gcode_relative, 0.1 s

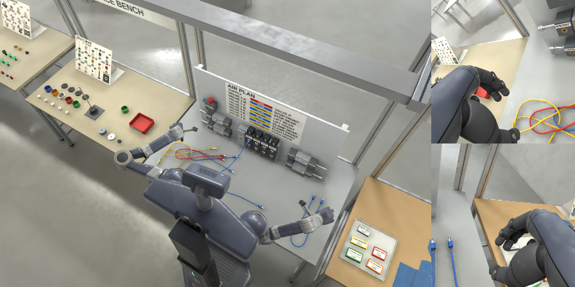R 407 -453 1101, 32 8 -94, 77 -60 21, 27, tips 15 26 125, 23 68 125, 6 68 125, -10 40 66, -21 39 60. L 409 450 1158, 3 4 -100, -72 -69 -5, 50, tips 15 -15 125, 24 -80 126, 7 -79 126, -10 -40 66, -21 -39 59. Base. Camera -354 -389 2748, 43 33 -84, 54 -84 -6

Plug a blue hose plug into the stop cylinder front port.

T1 G91 G1 X0.1 Y-0.6 Z-0.3 A0.0 B0.0 C0.0 S27.0
T2 G91 G1 X0.1 Y-0.6 Z0.2
M100 (base) -1.3 -24.0 -0.1
